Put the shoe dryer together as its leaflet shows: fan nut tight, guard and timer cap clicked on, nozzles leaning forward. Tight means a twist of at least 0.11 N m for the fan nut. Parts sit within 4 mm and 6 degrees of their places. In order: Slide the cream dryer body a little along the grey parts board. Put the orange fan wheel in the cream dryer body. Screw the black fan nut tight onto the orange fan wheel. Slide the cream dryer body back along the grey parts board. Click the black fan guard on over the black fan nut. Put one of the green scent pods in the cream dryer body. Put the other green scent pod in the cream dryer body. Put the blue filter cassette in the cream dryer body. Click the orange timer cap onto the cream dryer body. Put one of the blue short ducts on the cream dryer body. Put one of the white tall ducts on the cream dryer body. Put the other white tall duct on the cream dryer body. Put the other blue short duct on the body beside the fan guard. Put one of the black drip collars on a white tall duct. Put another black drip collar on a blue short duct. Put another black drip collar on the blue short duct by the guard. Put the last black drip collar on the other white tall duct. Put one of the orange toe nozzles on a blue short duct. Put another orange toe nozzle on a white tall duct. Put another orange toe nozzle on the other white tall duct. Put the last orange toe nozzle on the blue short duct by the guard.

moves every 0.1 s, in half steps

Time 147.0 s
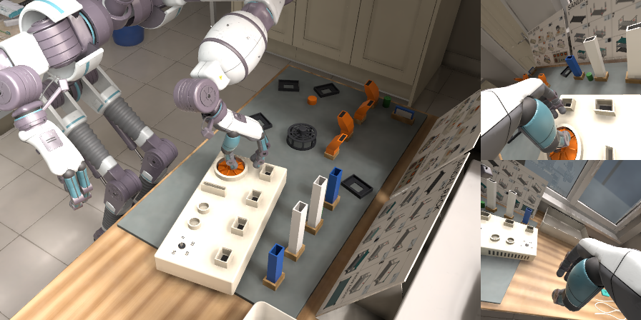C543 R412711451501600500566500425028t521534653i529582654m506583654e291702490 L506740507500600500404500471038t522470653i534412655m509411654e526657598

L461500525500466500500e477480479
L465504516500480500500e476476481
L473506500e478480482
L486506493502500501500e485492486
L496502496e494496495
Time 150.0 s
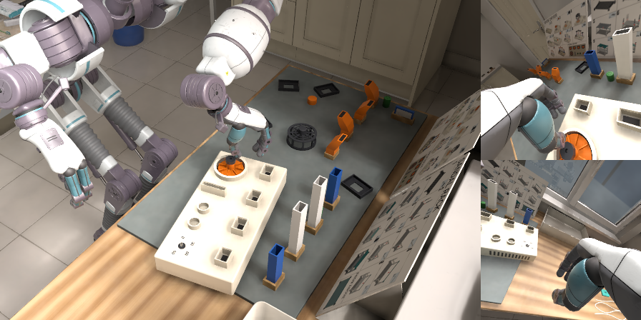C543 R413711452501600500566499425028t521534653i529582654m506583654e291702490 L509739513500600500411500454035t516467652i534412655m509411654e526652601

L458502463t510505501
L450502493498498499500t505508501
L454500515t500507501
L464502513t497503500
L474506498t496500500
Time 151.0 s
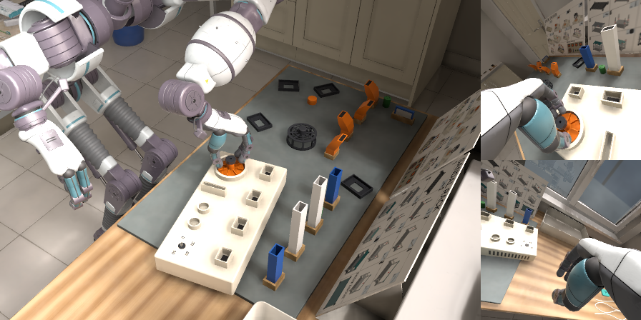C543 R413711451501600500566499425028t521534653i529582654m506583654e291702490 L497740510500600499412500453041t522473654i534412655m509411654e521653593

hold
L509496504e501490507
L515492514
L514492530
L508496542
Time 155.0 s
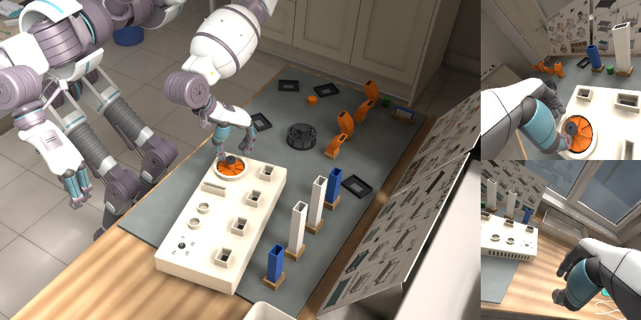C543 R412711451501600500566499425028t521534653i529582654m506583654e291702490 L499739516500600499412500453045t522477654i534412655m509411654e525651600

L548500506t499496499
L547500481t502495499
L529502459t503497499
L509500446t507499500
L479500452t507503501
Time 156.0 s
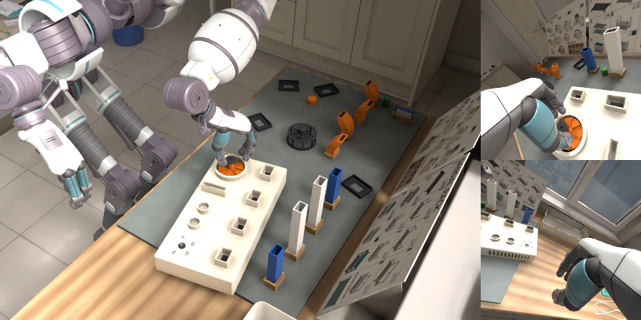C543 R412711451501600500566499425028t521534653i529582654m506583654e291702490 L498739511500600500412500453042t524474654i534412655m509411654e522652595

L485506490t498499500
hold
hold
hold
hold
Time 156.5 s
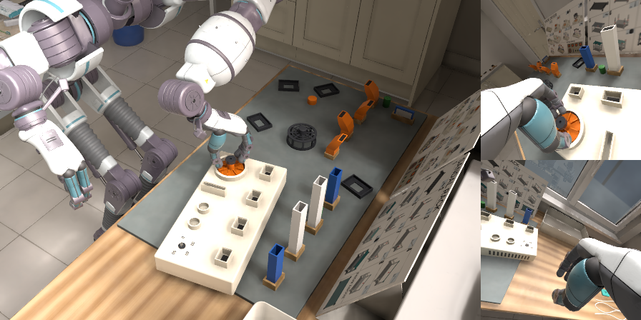C543 R413711451501600500566499425028t521534653i529582654m506583654e291702490 L497740510500600500412500453042t522474654i534412655m509411654e521653593

hold
L509498504
L517494515
L516494530
L510496543
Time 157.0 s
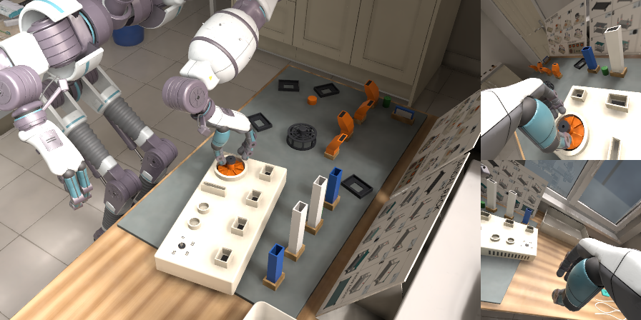C543 R413711451501600500566499425028t521534653i529582654m506583654e291702490 L499739513500600500412500453043t522474654i534412655m509411654e523652597

L520500541e521490538
L537500529t499496499e519492534
L548500506t500496499e513498522
L549500482t502495499e504502504
L529502461t503497500
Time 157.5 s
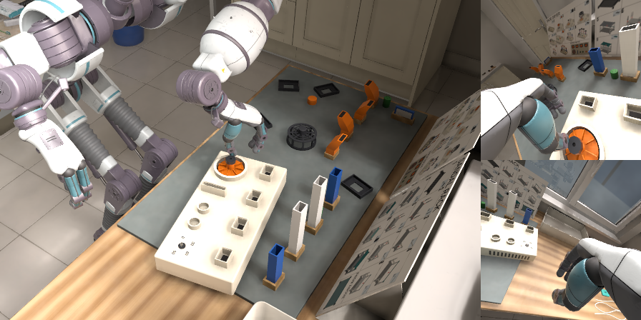C543 R413711451501600500566499425028t521534653i529582654m506583654e291702490 L507739518500600500412500453040t516472652i534412655m509411654e527651603

L506500447t507499500
L477502453t505502501
L457502470t503505501
L451500496t500506501
L456500521t498507501
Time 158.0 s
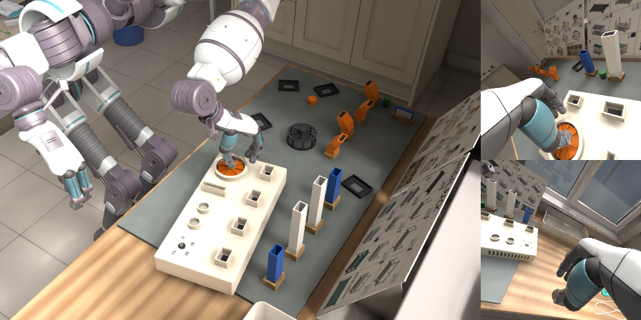C543 R412711451501600500566500425028t521534653i529582654m506583654e291702490 L502739509500600500412500453039t526471653i534412655m509411654e523653595

L474500538t496504501e505486516
L493500546t496502500
L518498540t496499500
L537500529t498498499
L548500506t499497499
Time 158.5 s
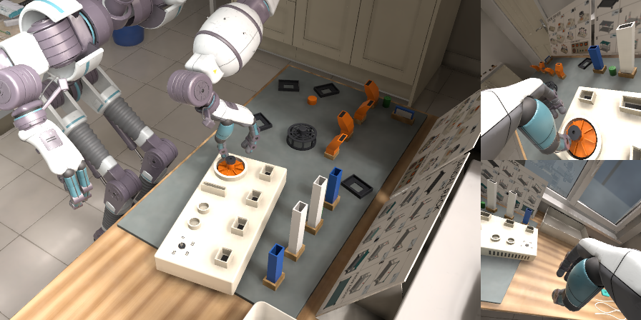C543 R412711451501600500566499425028t521534653i529582654m506583654e291702490 L501739518500600499412500453045t520477654i534412655m509411654e526651602

L546500483t502495499
L529500459
L506502447t507498501e478504464
L483500449t514500502
L464498460
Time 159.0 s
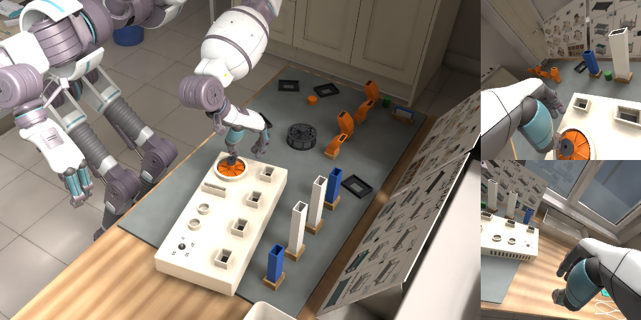C543 R413710452501600500566499425028t521534653i529582654m506583654e291702490 L507739513500600501411500454032t506464650i534412655m509411654e525653599

L453500481t520509504
L453502501t521513504
L459506502t519518504
L466510492t514520503
L474510485t510526503
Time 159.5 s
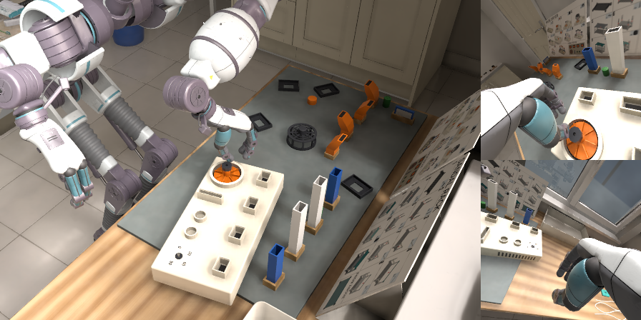C543 R413710452501600500566499425028t521534653i529582654m506583654e291702490 L499739512501600500412500453023t527455650i534412655m509411654e522653595

Lt507532504
Lt505536504
Lt504536504
Lt503536503
Lt502535502
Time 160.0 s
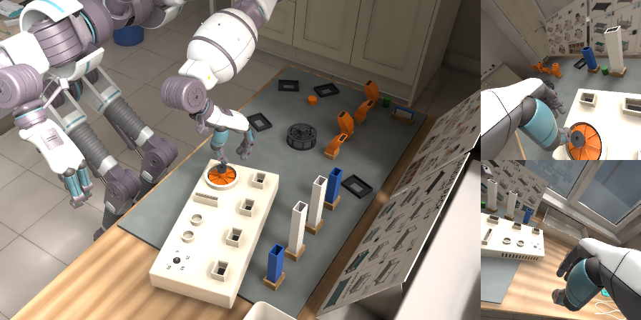C543 R413711452501600500566499425028t521534653i529582654m506583654e291702490 L498739512500600499412500453034t527466652i534412655m509411654e522653595

Lt501535501
L482512482t498518502i500503499m500501500
L462512450t499498500i500506499m500504500e479544452
L448512425t498490499i500505500e476586432
L459512444t498499499m500504500e479570447
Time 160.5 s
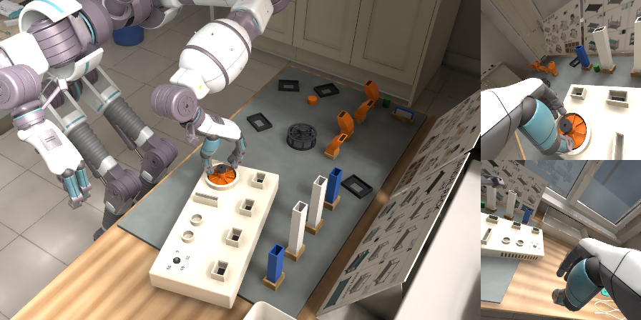C543 R412711451501600500566499425028t521534653i529582654m506583654e291702490 L493740505500600500412500453047t523482654i534415654m509413654e519662587

Li500503500m500504500e489530477
Lt500496500i500501500m500501500
L497498501500502500500t500487499i500503499m500504499
Lt501480498i499506499m500506498
Lt501480497i499508498m500508497
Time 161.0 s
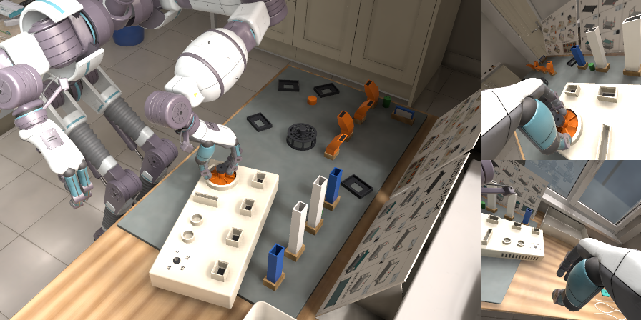C543 R413711451501600500566499425028t521534653i529582654m506583654e291703490 L490742501500600500411500453035t522471653i534417654m509415655e518665584

hold
Lt500489498i499511498m500511497
Lm499511498
Lt500494499i499511498m499511498
hold
L492498498500502500500
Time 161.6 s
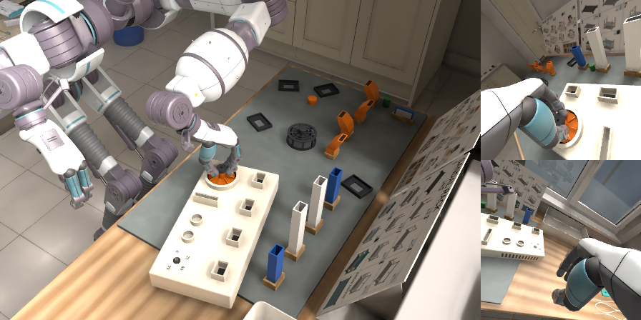C543 R413711451501600500566499425028t521534653i529582654m506583654e291703490 L491742501500600500412501453017t523458651i534422655m508418655e518665585

L492498498500516500500t500494498m500510496
L492500498499530502500e519512516
Re499502502 L492498498499538502500e524522523
L494498499499540502500e524514523
L494498499500540500500
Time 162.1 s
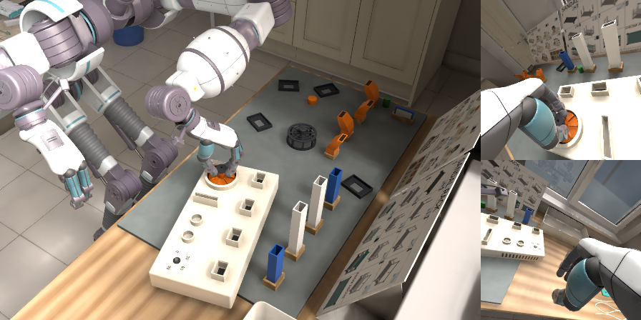C543 R413711451501600500566499425028t521534653i529582654m506583654e291703490 L490742501500600500404500472017t523458651i534422655m509419655e522668589

L494496499500540500500
L496496500497540501500t501493498
L496496500497540501500i498508497
L496494500499540502500e520486532
L497494501500540500500
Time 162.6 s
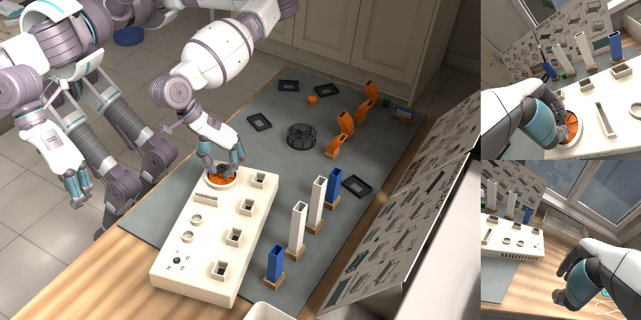C543 R413711451501600500566499425028t521534653i529582654m506583654e291703490 L490741501500600500401500510017t524459651i534423654m508420654e527665596

L497494501500540500500t499493498
L499494502499540502500t498490497i499509498m500510497
L499494502499540502500e521492538
L498494504497540501500
L498494504497540501500t496489497
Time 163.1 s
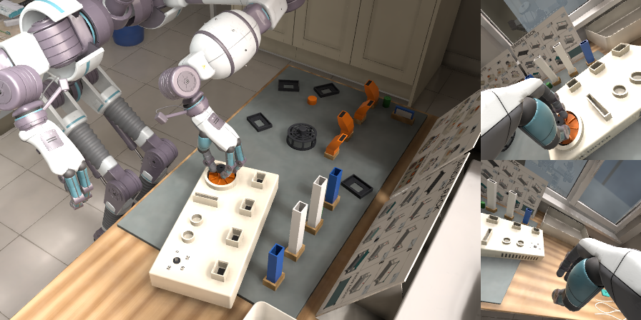C543 R413711451501600500566499425028t521534653i529582654m506583654e291702490 L491741501501600501409500541015t526459651i534426654m508422654e533664605

L499494502499540502500
L501494503500540500500t495489497
L501494503500536500500e518498536
L499494502499524502500t494488496i499506498
L499494502
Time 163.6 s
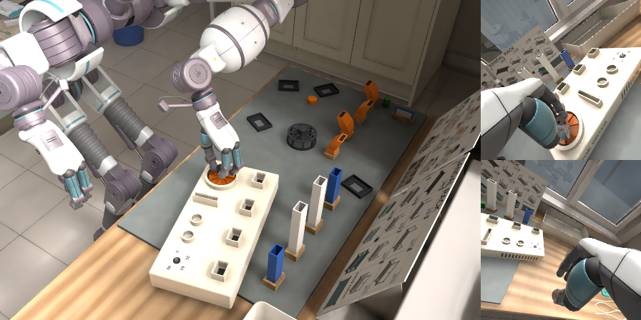C543 R413711451501600500566499425028t521534653i529582654m506583654e291702490 L491741502501600500427500569015t527460652i534426654m508422654e537665613

hold
Lt492488496
L499494502498504499500
L499494502500514500500
L499496502500524500500t491488496
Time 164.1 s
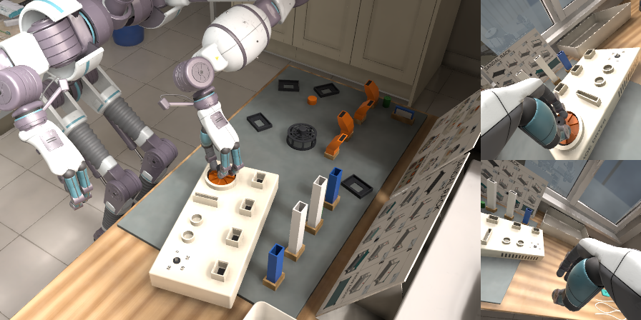C543 R413711451501600500566500425028t521534653i529582654m506583654e291702490 L491741502500600500430500572015t527460652i534426654m508422654e538665614

L499496502500528500500
L499496502499530502500
L498496499499530502500e514506530
L498496499499528502500
L496496498500520500500
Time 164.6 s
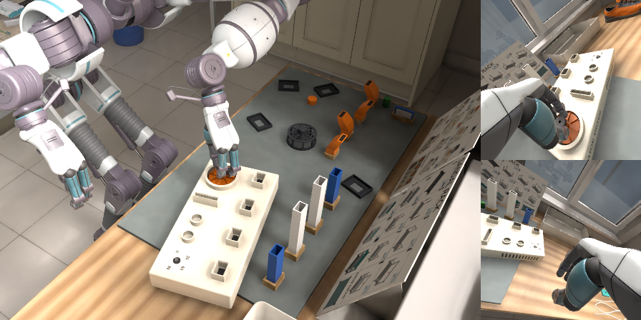C543 R413711451501600500566499425028t521534653i529582654m506583654e291703490 L491741502500600500451500587016t523460652i534424655m508423654e541667621

Li498509498m501506498
hold
hold
R510492498500494500500t500497500i500503500m500503500 Lt496490497i499506498m500505498
R523486494500490500500t500493500i500506500m500506500 L497496501t500496499i500501499m500502499
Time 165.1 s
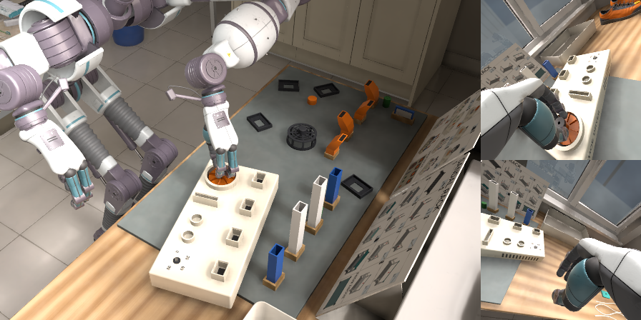C543 R414710451501600500568499427030t521533653i529584654m506584654e292702489 L491740502500600500453500588017t521461652i533425655m509422655e542668621

R545484487500488500500t500492500i500508500m500507500e528470471 L499496502t502500500i500499500m499501500e499498502
R563490480500488500500 Lt502501500i500498500m500501500e499494502
R583496477500484500500 Lt501501500m500500499
R597502472501482498500 L500498500t500501500i500498500m500500499
R606508468501482498500 L500486500t500503500i500497500m500498499
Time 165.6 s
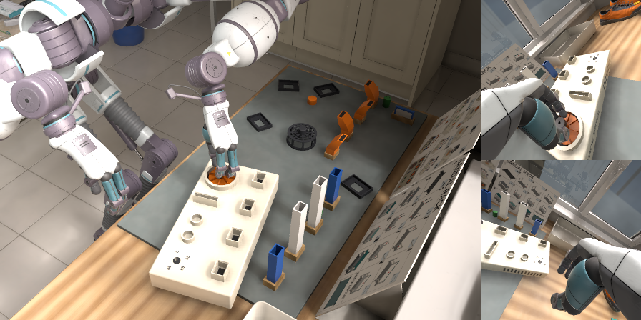C543 R434708445501600501577500436044t521526653i529591654m506590654e304694478 L491740502500600500453500588021t523463652i534422655m508419655e541667621

R608512467499482497500 L500474500t500507500i500492500m500494499
R607516469498482499500 L499464497500506500500t499507501i500492500m500493499
R606520470498482499500 L497466492500516500500m500496500
R607526469499484497500e584480461 L492474480500526500500i500498500
R606530468499484497500e582480470 L488486470500534500500
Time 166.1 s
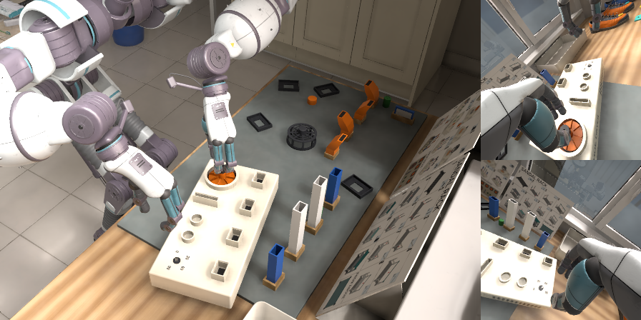C543 R462713437501600501586500449044t521526653i529591654m506590654e327688466 L489732499501600500466500594036t522470653i534414655m509413655e541664622

R603538469499484497500e582484470 L486494462500538500500
R600544470499482497500e582492474 L482500460501540503500
R596554470499482497500e579498477 L483500458499540502500
R588562472499484497500 L483504458499538502500
R572570478499486497500 L483508458500538500500
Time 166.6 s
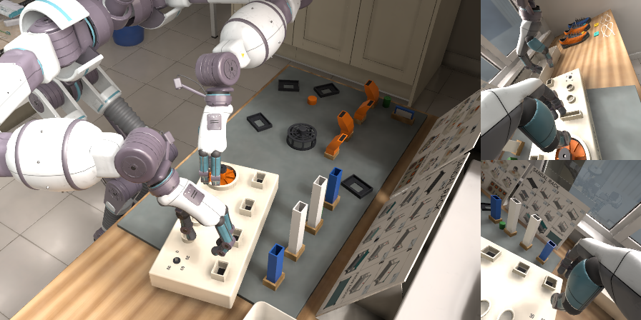C543 R487726430501600502593500463044t521526653i529591654m506590654e348685459 L485732489500600501500499600036t522470653i534414655m509413655e540669617

R553574484498488499500 L482512460500538500500e491526469
R530568488498492499500 L485518463500536500500
R513552496499496497500 L488520470499534502500
R503530499499498497500 L492524480499526502500
L495524488500520500500
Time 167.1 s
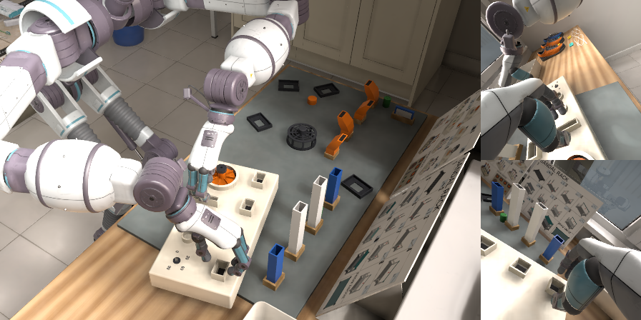C543 R493740428501600502595499468044t521526653i529591654m506590654e356689457 L482737481501600501529499596036t522470653i534414655m509413655e538678609

L498514495
L498504499
L500500500497500501500
L500500500
L500500500500500500500
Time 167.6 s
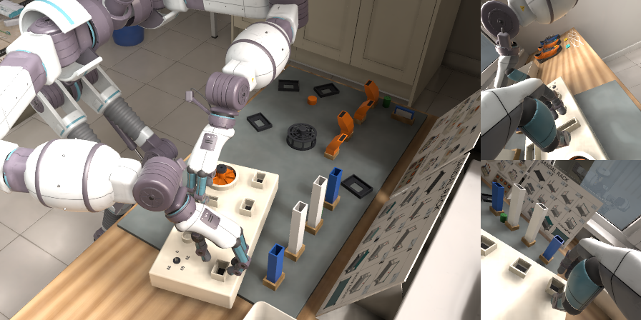C543 R493739428502600501595499468044t521526653i529591654m506590654e355689457 L482738480501600500532499595036t522470653i534414655m509413655e538680608

hold
R500502500 L500504500t499497500i500503500m501502500
R501516498 L502518501t499499500i500502500
R501530498 L504534500t500494499i500503499m500503499e502512501
R501536498 L504540500t500498500i500502500m500501500e502512501
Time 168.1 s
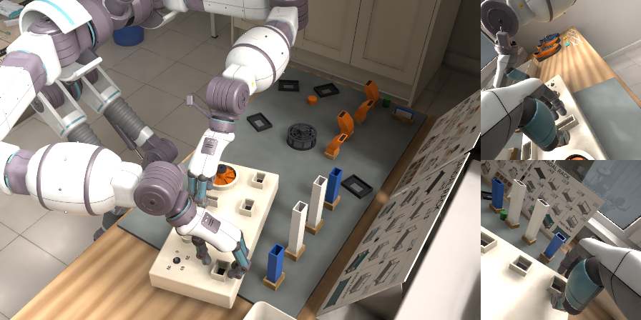C543 R493742428502600501595499468044t521526653i529591654m506590654e355690457 L482742480501600501532499595032t521468653i534416655m509415654e538682608

R500532500 L503534499i500501500m500501500
R500518500 L500518500t500493498i500504499m500504499
Lt500499500i500501500m500501500
Lt500497500i500502500m500501500
R499500502 Lt501493498i499503499m500503499
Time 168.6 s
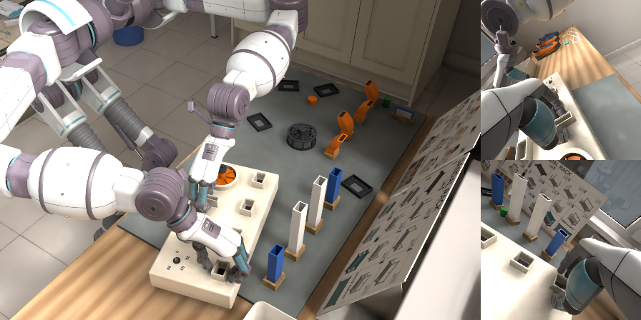C543 R493746427502600501595499468044t521526653i529591654m506590654e356691457 L482746480501600501532499595025t521464653i534419654m509418654e538683608

Rt500501500m500498500 Lt500500501i500501500m500502500
Rt500505500i500496500m500495500 L500502500t500499501i500503501m500504501
Lt499501501m500503501
Rm500495500 Lt500496500i500504500m500504500
Rt500503500i500496500m500495500 Lt500495500i500506500m500505500
